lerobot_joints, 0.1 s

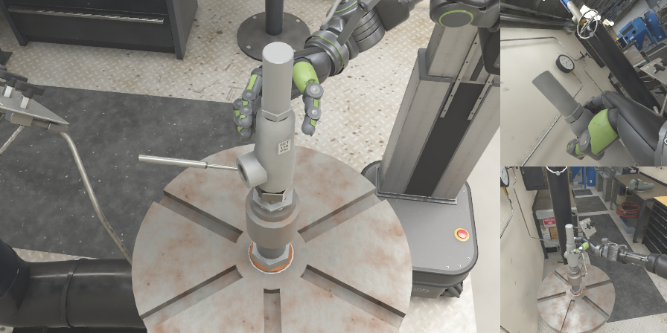R joints 159 -16 -52 115 -33 33 140, 516 -449 384, 99 9 -11, 9 -100 0, 61, tips 16 12 113, 25 88 112, 7 89 115, -11 89 111, -28 88 95. Torso joints 793. Camera 911 -417 868, -56 -9 -83, -14 99 -2
{"j1.pos": 159.3, "j2.pos": -15.5, "j3.pos": -52.3, "j4.pos": 115.0, "j5.pos": -32.8, "j6.pos": 33.4, "j7.pos": 139.9, "grip.pos": 73, "thumb_x.pos": 16.1, "thumb_y.pos": 11.6, "thumb_z.pos": 113.1, "index_x.pos": 25.0, "index_y.pos": 88.5, "index_z.pos": 112.4, "middle_x.pos": 6.7, "middle_y.pos": 89.1, "middle_z.pos": 114.7, "ring_x.pos": -11.3, "ring_y.pos": 89.1, "ring_z.pos": 111.3, "little_x.pos": -28.4, "little_y.pos": 88.2, "little_z.pos": 95.2, "t1.pos": 792.9}

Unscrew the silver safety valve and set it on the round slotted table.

{"j1.pos": 159.3, "j2.pos": -15.7, "j3.pos": -52.2, "j4.pos": 114.9, "j5.pos": -32.6, "j6.pos": 33.3, "j7.pos": 140.0, "grip.pos": 74, "thumb_x.pos": 16.1, "thumb_y.pos": 11.2, "thumb_z.pos": 113.7, "index_x.pos": 25.0, "index_y.pos": 91.5, "index_z.pos": 111.9, "middle_x.pos": 6.6, "middle_y.pos": 88.6, "middle_z.pos": 114.7, "ring_x.pos": -11.3, "ring_y.pos": 89.5, "ring_z.pos": 111.3, "little_x.pos": -28.4, "little_y.pos": 90.2, "little_z.pos": 94.7, "t1.pos": 792.9}
